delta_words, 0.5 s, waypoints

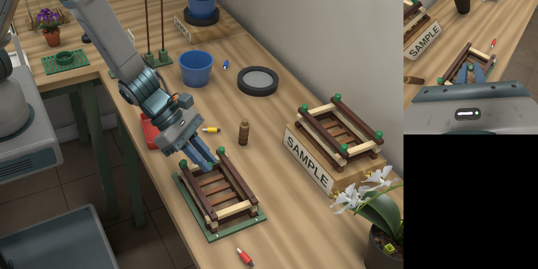R 21 707 650, 65 67 -36, -48 0 -88, 15. Base. Camera 828, 1 69 72, 100 -1 0

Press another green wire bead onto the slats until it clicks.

R left 17 down 17 near 71 cw 5 tipleft 1 close 15 B500500500
